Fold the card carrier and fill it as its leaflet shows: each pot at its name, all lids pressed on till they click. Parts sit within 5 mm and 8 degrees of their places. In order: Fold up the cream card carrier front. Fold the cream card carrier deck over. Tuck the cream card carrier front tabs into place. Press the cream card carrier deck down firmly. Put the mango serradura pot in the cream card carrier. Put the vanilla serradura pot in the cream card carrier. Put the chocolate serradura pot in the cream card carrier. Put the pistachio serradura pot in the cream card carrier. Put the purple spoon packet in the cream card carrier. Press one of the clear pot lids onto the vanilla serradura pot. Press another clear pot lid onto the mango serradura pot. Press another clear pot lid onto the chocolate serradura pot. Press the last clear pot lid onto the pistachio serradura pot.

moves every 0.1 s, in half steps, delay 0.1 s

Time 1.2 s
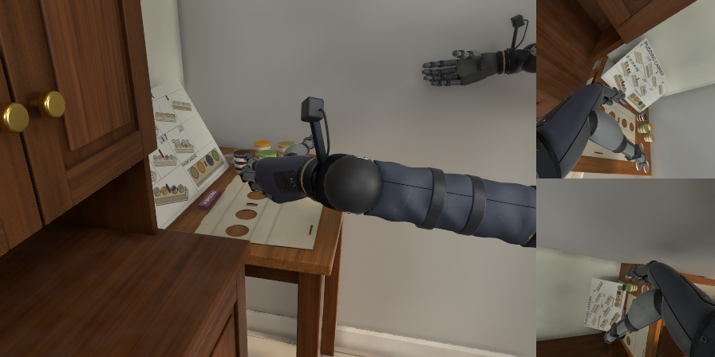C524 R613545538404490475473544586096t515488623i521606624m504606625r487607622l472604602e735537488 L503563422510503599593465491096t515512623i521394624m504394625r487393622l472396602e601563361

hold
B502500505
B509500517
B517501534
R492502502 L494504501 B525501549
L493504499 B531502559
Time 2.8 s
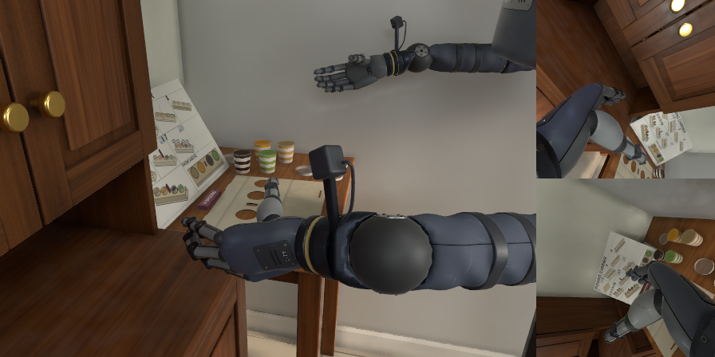C524 R542545522421490439441544568096t515488623i521606624m504606625r487607622l472604602e673537524 L487563372471503596589465528096t515512623i521394624m504394625r487393622l472396602e600563355

hold
hold
hold
hold
R502500500
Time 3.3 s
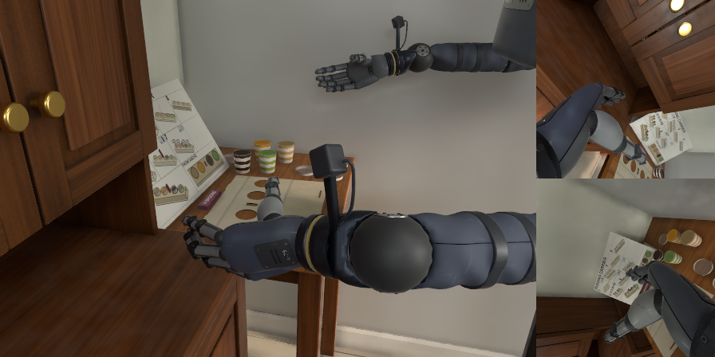C524 R542545522421490439442544568096t515488623i521606624m504606625r487607622l472604602e674537524 L486563372471503596589465528096t515512623i521394624m504394625r487393622l472396602e600563355

hold
hold
hold
R500506500e500506500
R500512500e500512500 L500498500e500512496
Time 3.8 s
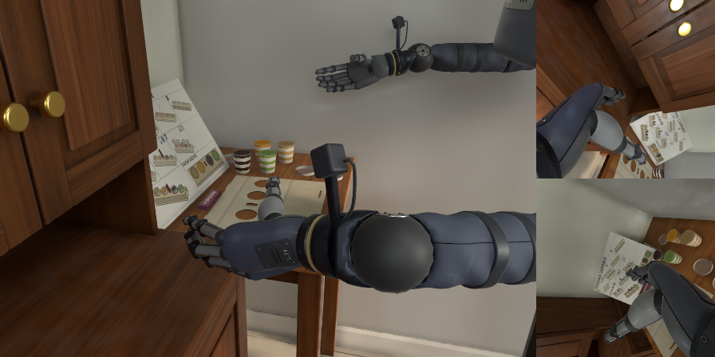C524 R542545522421490439442544568096t515488623i521606624m504606625r487607622l472604602e674538524 L486563372471503596589465528096t515512623i521394624m504394625r487393622l472396602e600563355

R502518500e500518500 Le499518494
R500522500e500524500 Le499522494
R500526500e500528500 L500498500e499526492
R500530500e500532500 Le497530490
R500536500e500536500 Le497534490
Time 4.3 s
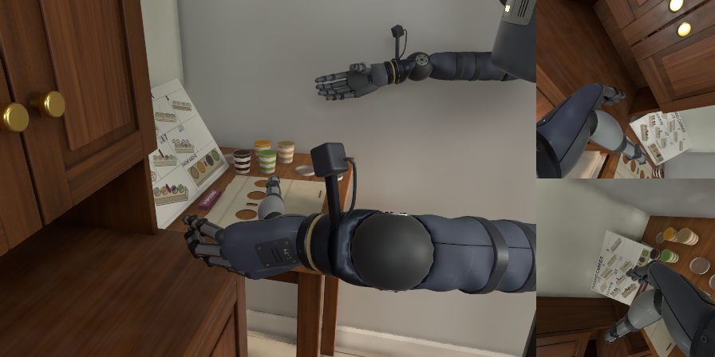C524 R542552522421490439442544568096t515488623i521606624m504606625r487607622l472604602e674544524 L487563372471503596589464528096t515512623i521394624m504394625r487393622l472396602e599570353

R500540500e500540498 Le495536490
R500540500e500540500 Le493536489
R500542500e500540500 Le493536489
R500542500e500538502 Le493536489
R500542500e500538502 Le491536489
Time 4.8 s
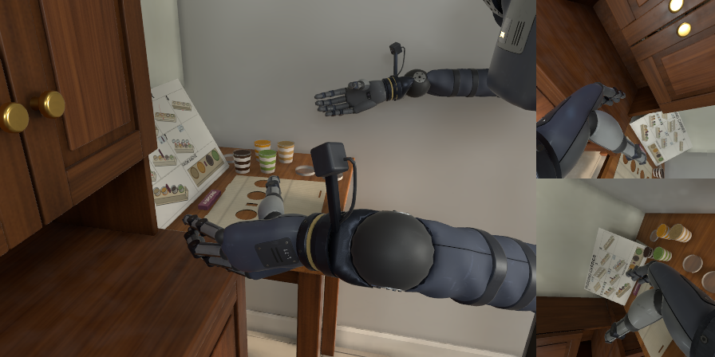C524 R542563522421490439442544568096t515488623i521606624m504606625r487607622l472604602e673555524 L486563372471503596589464528096t515512623i521394624m504394625r487393622l472396602e598579350

R500542500e500540502 Le491536487
R500540500e500542498 Le489536487
R500536500e502544496 L500500500e489536487
R500530500e502540496 Le489532489
R500526500e500532498 L500500500e489526491
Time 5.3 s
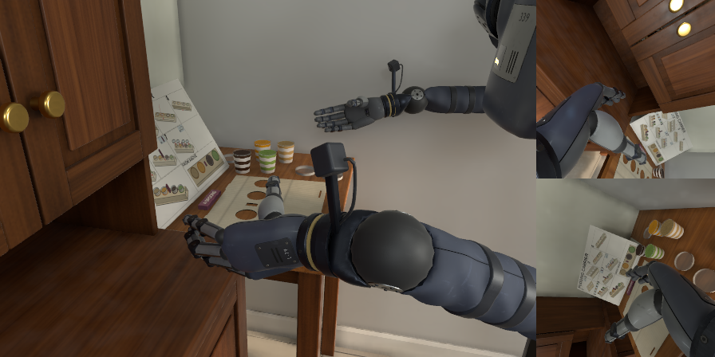C524 R542574522421490439442544568096t515488623i521606624m504606625r487607622l472604602e673566524 L486563372471503596589465528096t515512623i521394624m504394625r487393622l472396602e594589346

R500524500e500524500 Le491520493
R500520500e500518500
R500512500e500512500
R500506500e500506500 L500502500
hold
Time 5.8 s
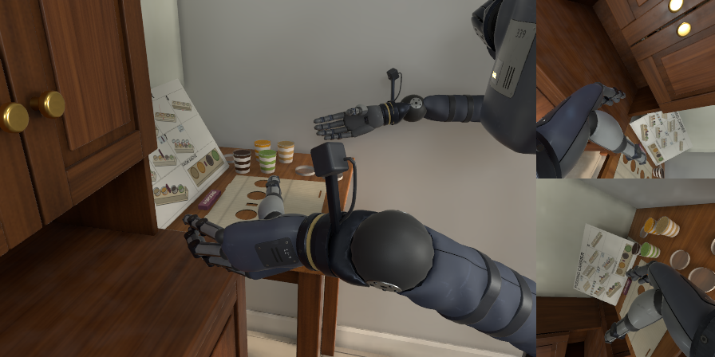C524 R542578522421490439442544568096t515488623i521606624m504606625r487607622l472604602e673571524 L487563372471503596589465528096t515512623i521394624m504394625r487393622l472396602e593592345

hold
E497500
E478498
E448494
E418490
E403489
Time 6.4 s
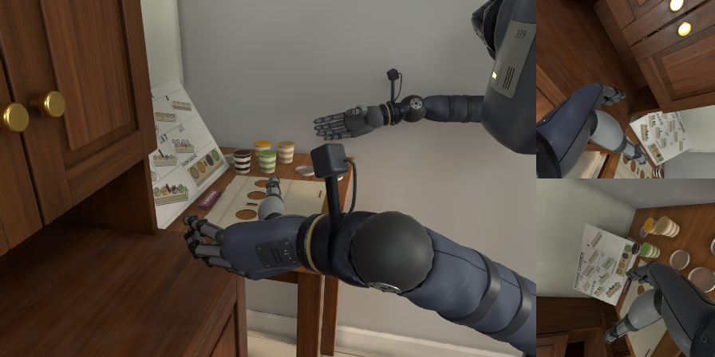C524 R542578522421490439442544568096t515488623i521606624m504606625r487607622l472604602e673571524 L486563372471503596589465528096t515512623i521394624m504394625r487393622l472396602e593592345

E408490
E434493
hold
hold
hold
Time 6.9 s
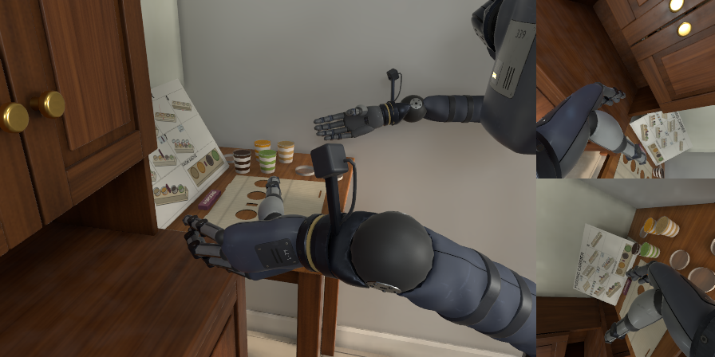C524 R542578522421490439442544568096t515488623i521606624m504606625r487607622l472604602e673571524 L487563372471503596589465528096t515512623i521394624m504394625r487393622l472396602e593593345

hold
hold
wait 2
Re498514480
Re494536449
Re488550426
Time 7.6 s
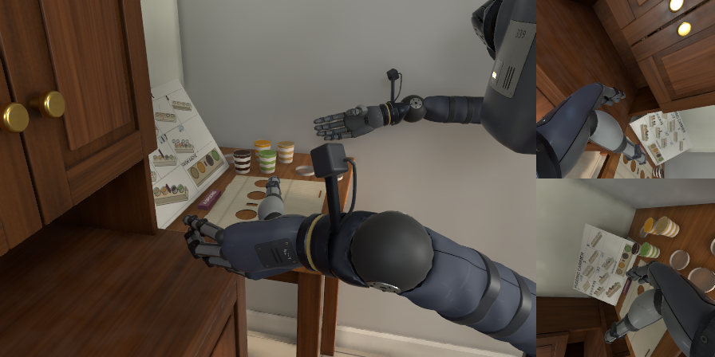C524 R542578522421490439442544568096t515488623i521606624m504606625r487607622l472604602e673574519 L487563372471503596589465528096t515512623i521394624m504394625r487393622l472396602e593592345

Re480554419
Re472552417
Re464548416
Re457544416 L500498500
Re449540419
